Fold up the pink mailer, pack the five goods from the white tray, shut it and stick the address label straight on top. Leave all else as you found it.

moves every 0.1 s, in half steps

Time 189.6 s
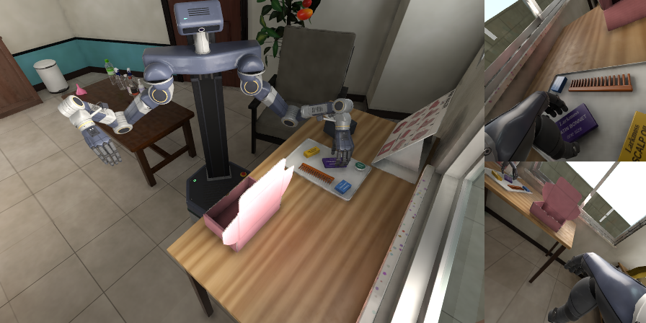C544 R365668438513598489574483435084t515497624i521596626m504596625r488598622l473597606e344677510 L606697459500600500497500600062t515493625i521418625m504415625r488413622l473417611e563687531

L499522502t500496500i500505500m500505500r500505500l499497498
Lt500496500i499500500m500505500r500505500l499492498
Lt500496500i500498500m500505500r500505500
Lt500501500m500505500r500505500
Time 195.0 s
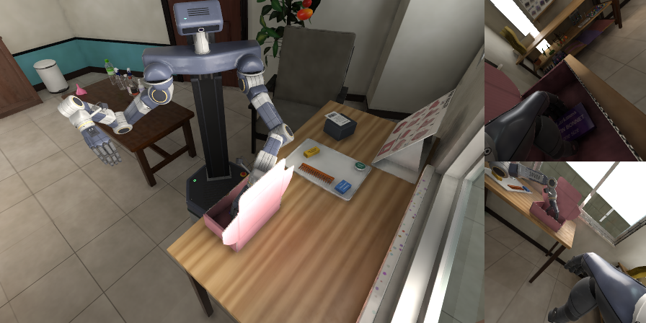C544 R364668437513598489574483435084t515497624i521596626m504596625r488598622l473597606e344677510 L498700387501600500567500575058t514491624i521418625m504418626r488418622l473415609e543673474

Lt501502500m500496500l500498500
Lt501500500i500497500
Ll500498500
hold
Lt500499500
hold
L501486504
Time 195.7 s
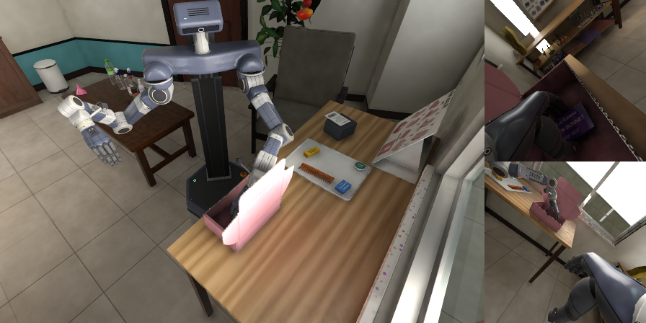C544 R364668437513598489574483435084t515497624i521596626m504596625r488598622l473597606e344677510 L498700388501600500567500575062t515492624i521414625m504415626r488414622l473412609e543673474

L501466504e508480492
L502442501
L502418501
L504408507
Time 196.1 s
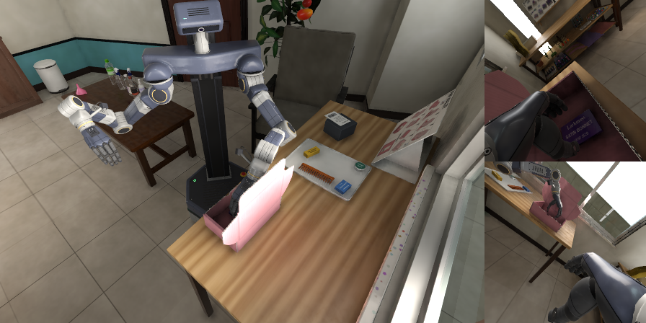C544 R364668437513598489574483435084t515497624i521596626m504596625r488598622l473597606e344677510 L498686388501600500567500575062t515492624i521414625m504415626r488414622l473412609e544667471

L508412514501496502500
L525434539501484502500
L548464574500470500500e551518544
L566486601500460500500
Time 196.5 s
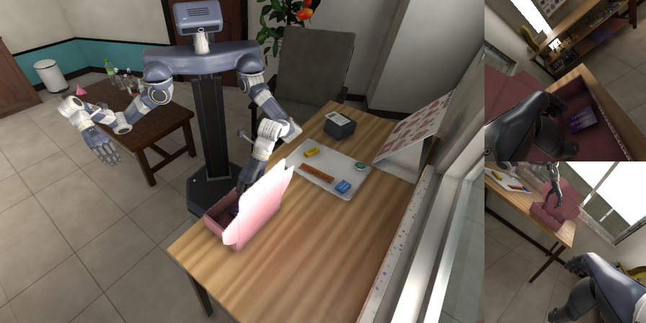C544 R364668437513598489574483435084t515497624i521596626m504596625r488598622l473597606e344677510 L505674399500600499554500584062t515492624i521414625m504415626r488414622l473412609e551665474

L573496611500456500500
L573500613502454499500
L573502613502454499500
L579502610502456499500
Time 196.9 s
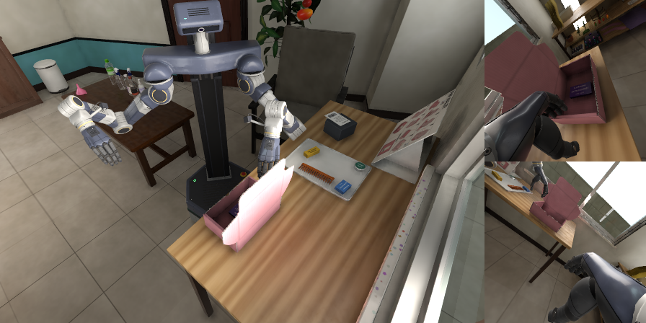C544 R364668438513598489574483435084t515497624i521596626m504596625r488598622l473597606e344677510 L522674424500600499521501598062t515492624i521414625m504415626r488414622l473412609e560676491

L586502606502458501500e534524588
L592504600502460501500e551498607
L599506592504462499500e536502606
L602504589502466499500
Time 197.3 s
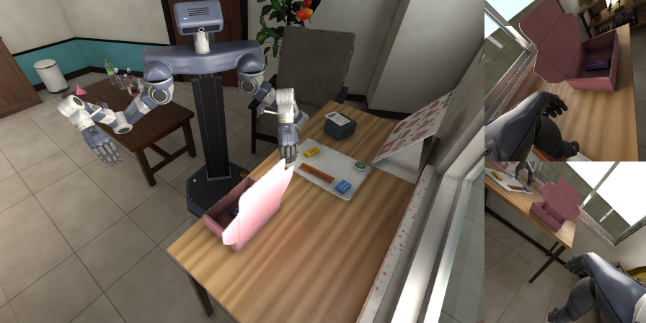C544 R364668438513598489574483435084t515497624i521596626m504596625r488598622l473597606e344677510 L543674445500600499491501600062t515492624i521414625m504415626r488414622l473412609e568679514

L603504586502466499500
L603506586502466499500
L603506586502466499500
L605506586502466499500e482514571
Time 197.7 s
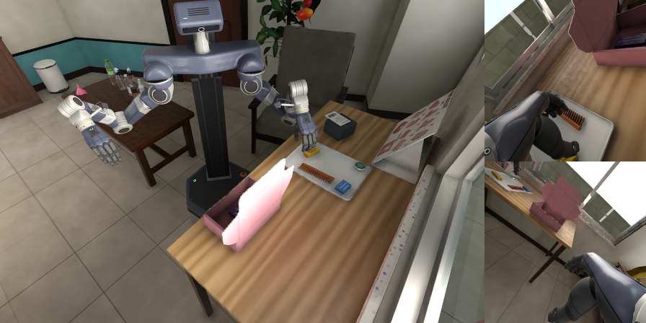C544 R364668438513598489574483435084t515497624i521596626m504596625r488598622l473597606e344677510 L566675464500600500465500594062t515492624i521414625m504415626r488414622l473412609e564686532

L605506586502466499500e482510565
L585520571500472500500e472518549
L553544544500482500500e453534533
L525546522502490499500
